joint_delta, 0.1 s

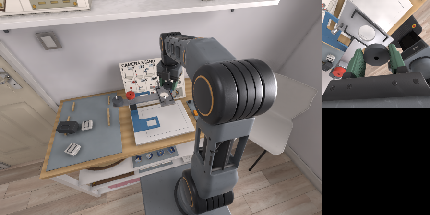R joints 2 9 99 0 72 38, 478 -13 324, 0 0 -100, -64 -77 0, 49. Torso joints 494. Base. Head -15 50. Camera 15 147 737, 62 -17 -77, -26 -97 0

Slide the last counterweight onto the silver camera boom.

R426511484503504573490 E500500
